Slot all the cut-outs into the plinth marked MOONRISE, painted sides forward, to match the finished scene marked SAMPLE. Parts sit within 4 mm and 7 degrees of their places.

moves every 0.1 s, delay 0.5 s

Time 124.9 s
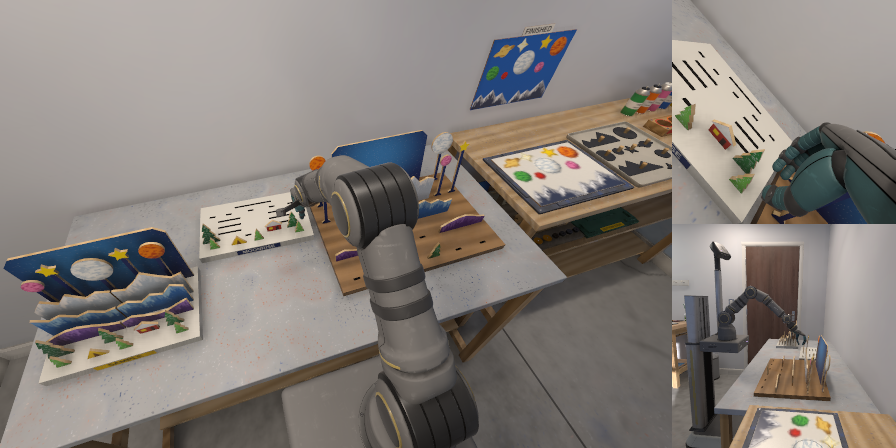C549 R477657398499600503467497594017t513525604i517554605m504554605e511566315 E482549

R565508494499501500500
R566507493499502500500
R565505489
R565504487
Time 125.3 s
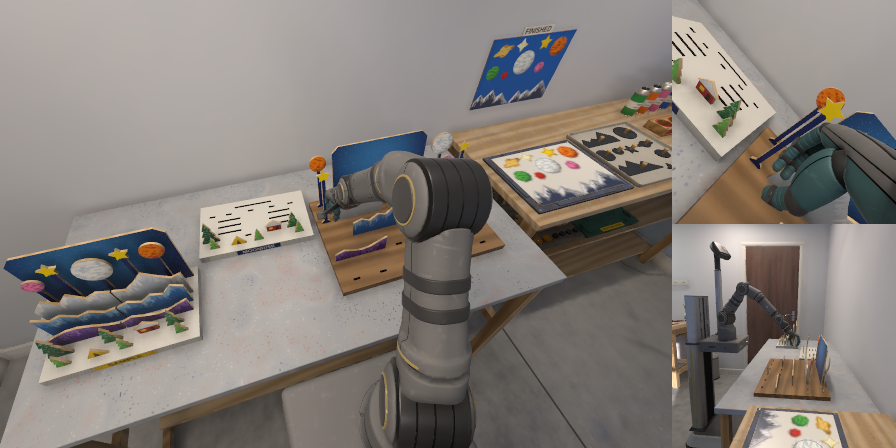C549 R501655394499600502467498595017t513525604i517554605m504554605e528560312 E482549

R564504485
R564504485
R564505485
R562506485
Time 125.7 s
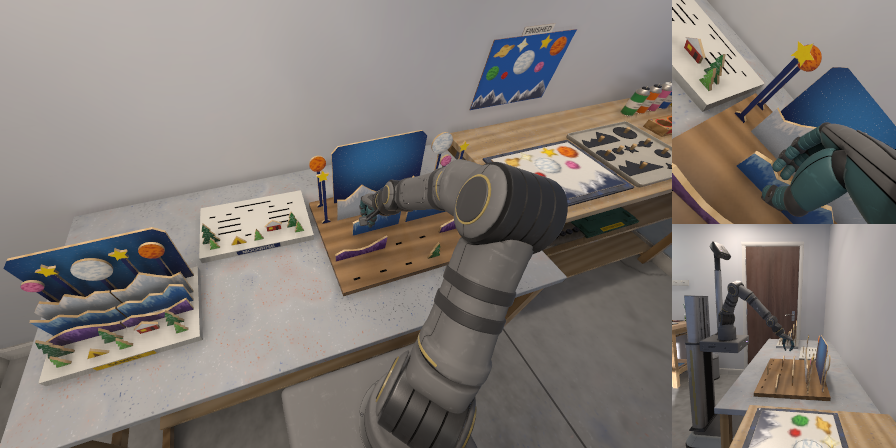C549 R525658391500600501469499595017t513525604i517554605m504554605e546561309 E482549

R559507486
R546507488
R530509493
R515508496
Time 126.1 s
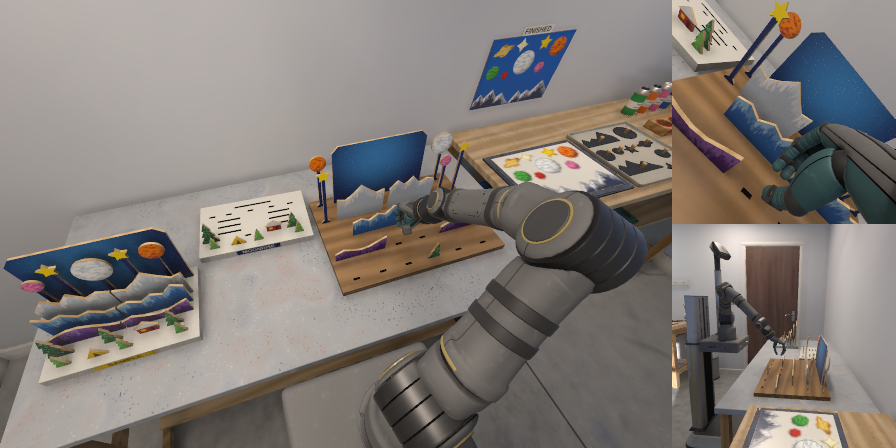C549 R549660385500600501469499595017t513525604i517554605m504554605e563565300 E482549

hold
hold
hold
hold
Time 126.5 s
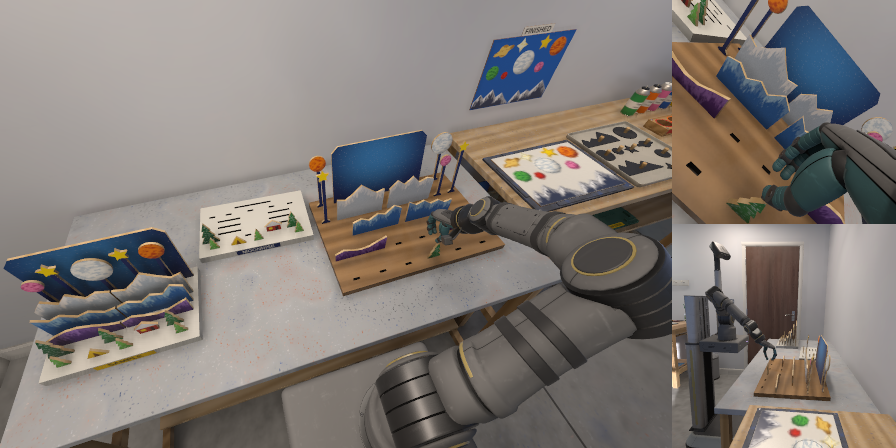C549 R568662380499600501469499595017t513525604i517554605m504554605e575572291 E482549

hold
R499500501
R498500501
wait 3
R500513500
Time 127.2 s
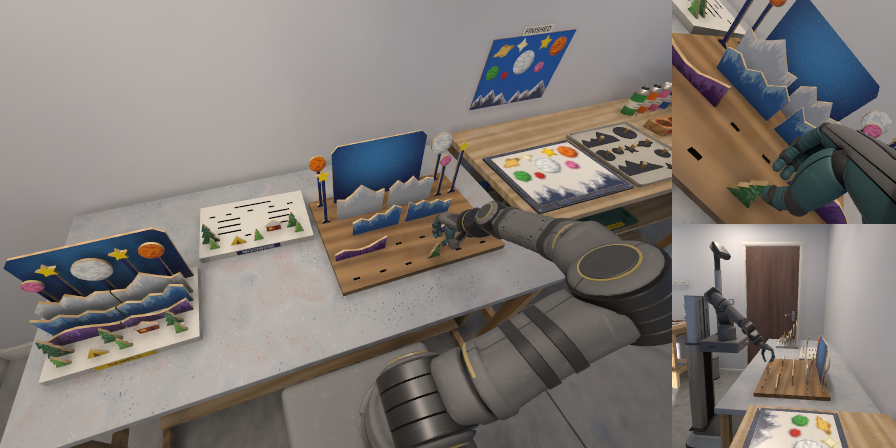C549 R571664380499600501469499595017t513525604i517554605m504554605e577574290 E482549

R500526500
R499534501499500500500
R499532501
R499522500
hold
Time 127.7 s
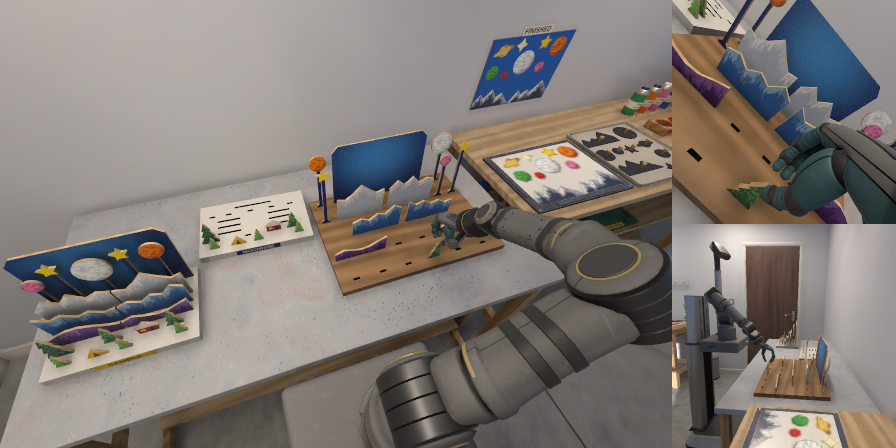C549 R571664380499600501469499595017t513525604i517554605m504554605e577574291 E482549

hold
Rt500502500i500499500m500498500
Rt500504500i500497500m500496500
Rm500496500
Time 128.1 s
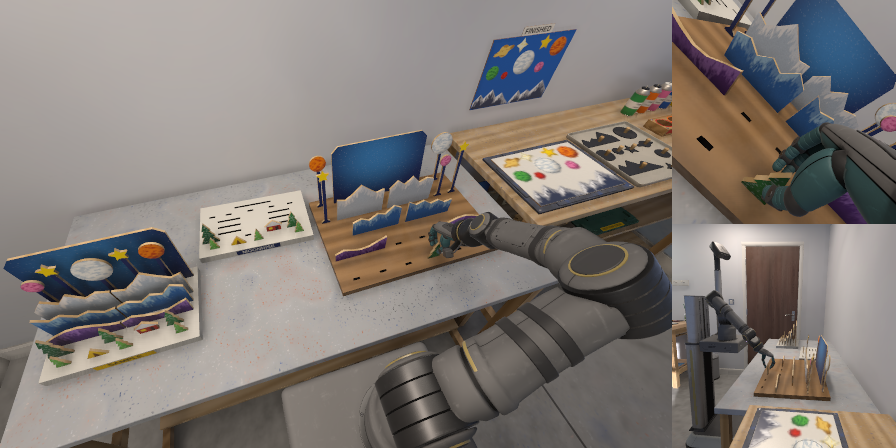C549 R571674380499600500469500595017t513525604i517554605m504554605e579579294 E482549

Rt500504500i500496500m500496500
R500500501t500504500i500496500m500496500
Ri500496500m500496500
Rt500504500i500496500m500495500
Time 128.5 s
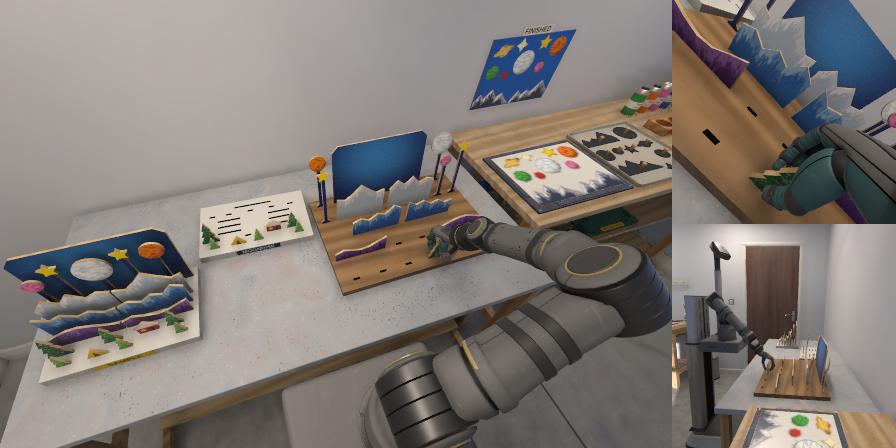C549 R571677380500600500469500595015t513525604i517553605m504553605e580581295 E482549

Rt500501500i500496500m500495500
Ri500499500m499500500
Rt500505498i500498499m500499499
Rt501508497i500498498
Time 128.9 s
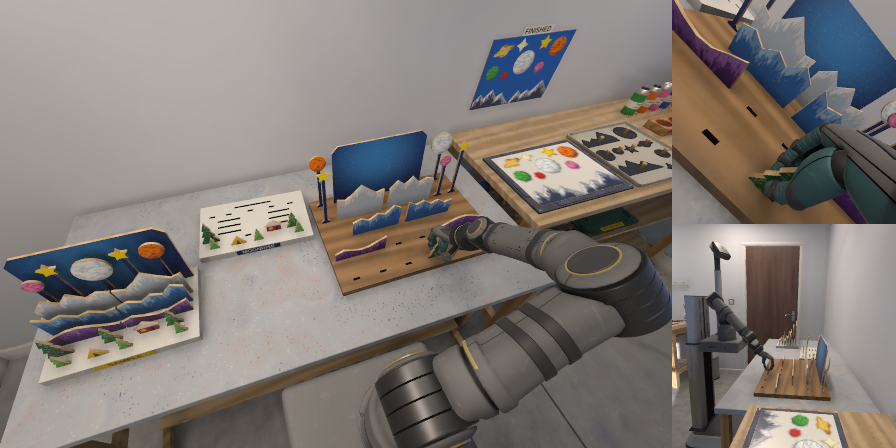C549 R571677380500600500469500595006t513530604i517549605m504548605e580581295 E482549

hold
Ri500496499m500497499
hold
R500498500t500506499m500496498
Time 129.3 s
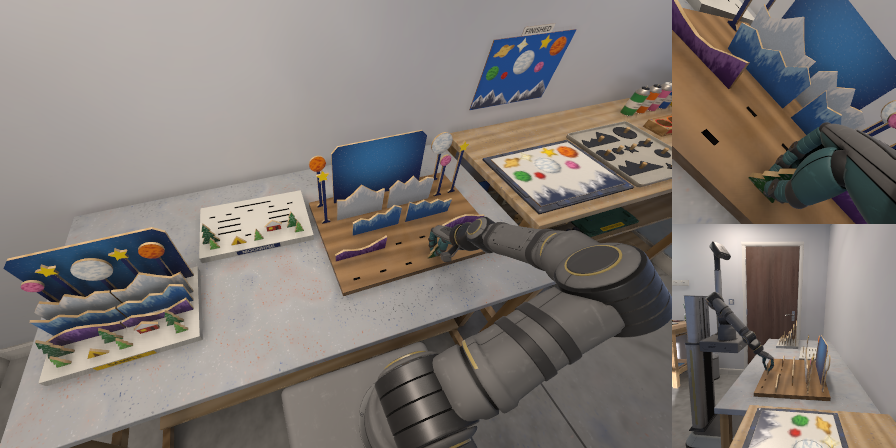C549 R571677380500600500469500595004t513530605i517546605m503546606e580581295 E482549

R500491500
R498484501
R491480504
R482480508
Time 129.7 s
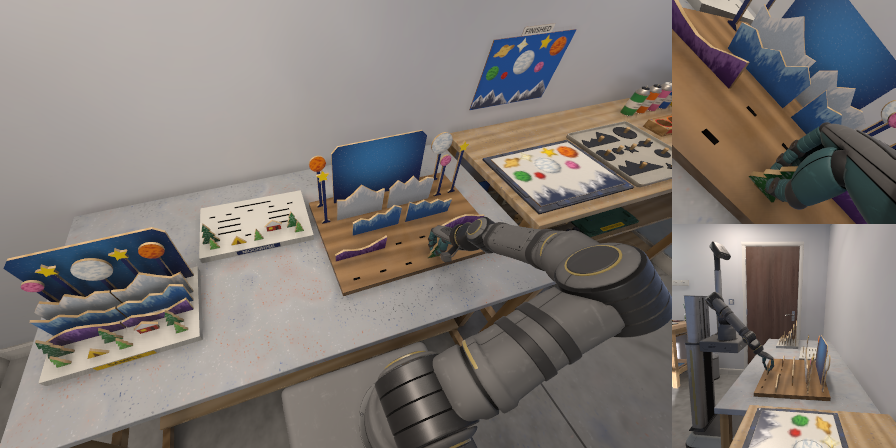C549 R571677380500600500469500595002t513532604i518547605m504546606e580581295 E482549

R468477514
R457474519
R449472521500501500500
R446473522
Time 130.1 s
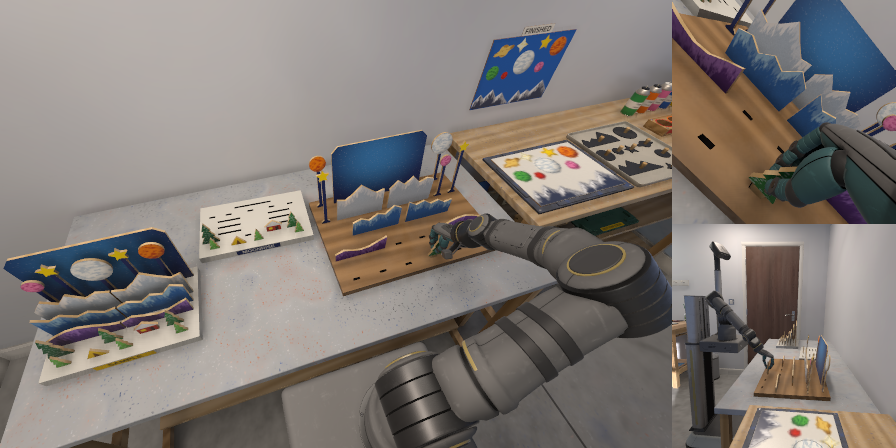C549 R570673380500600500469500595002t513531605i518546605m503546605e579579294 E482549

R444475521
R442477519
R441481516500501500500
R439486513
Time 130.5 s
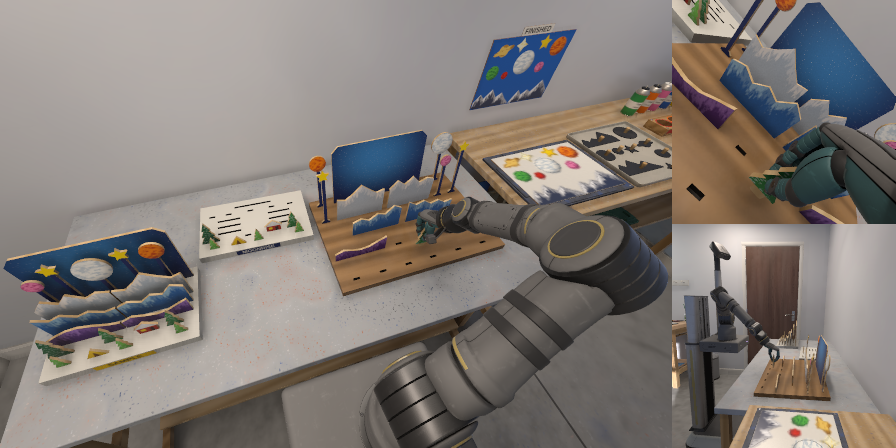C549 R558665385500600500469500595002t513531605i518547605m503546605e572572298 E482549

R438491511500501500500
R436495509500501500500
R436498507
R435501506501501500500
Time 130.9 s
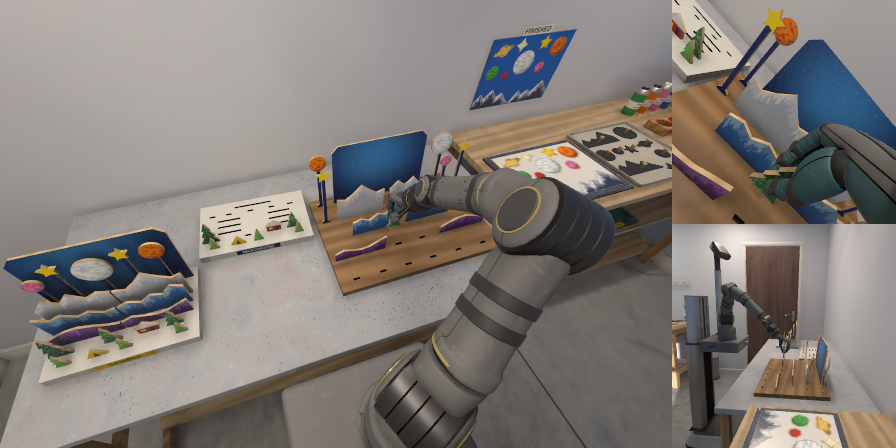C549 R537656393500600500470500596002t513531605i518547605m503546605e557564305 E482549

R435502506
R435502507500501500500
R435502507
R436502507
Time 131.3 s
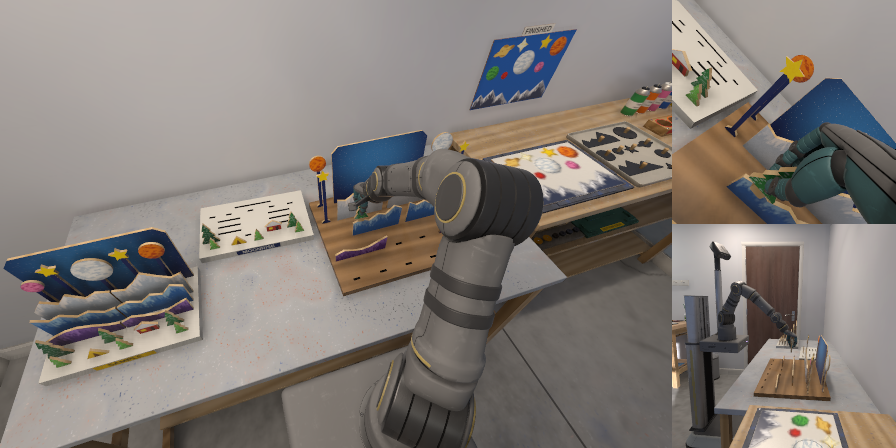C549 R514652397500600500472500596002t513531605i518547605m503546605e540560310 E482549

R436502505
R436503505501501500500
R436504504m500498499
R436506503
